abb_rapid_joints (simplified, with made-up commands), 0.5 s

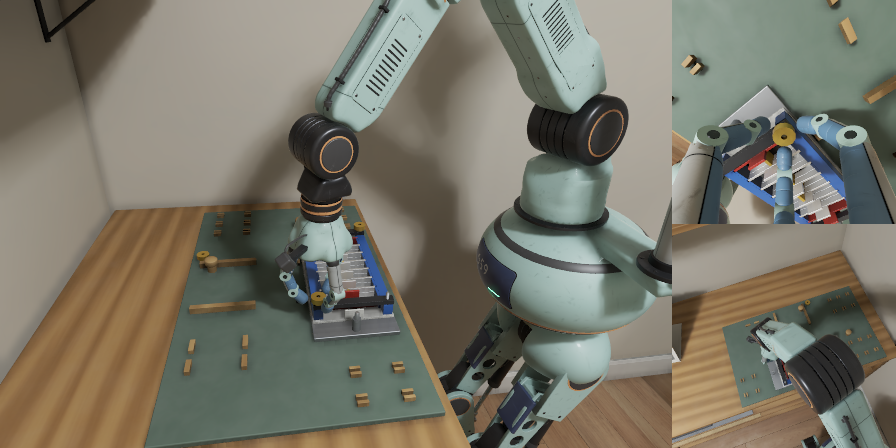R joints -16 31 108 -6 35 89, 457 126 924, 2 -3 -100, 37 -93 4, 34, tips 0 -25 147, 22 12 147, -21 13 146. Torso joints 308. Base. Camera 524 690 1353, -14 -87 -47, -99 15 2
MoveAbsJ [-16.2,31.4,107.9,-6.2,35.4,89.5], v10, fine, tool0;
g_MoveTo 34.2;
Set_thumb [0.0,-25.2,146.7];
Set_index [22.0,11.8,146.8];
Set_middle [-21.4,13.2,146.3];
Set_torso [308.1];
Set_base [0.0,0.0,0.0];

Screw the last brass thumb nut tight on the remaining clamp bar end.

MoveAbsJ [-14.5,29.8,105.9,-5.4,38.8,83.7], v60, fine, tool0;
g_MoveTo 35.7;
Set_thumb [0.0,-25.8,146.7];
Set_middle [-22.5,13.0,146.3];
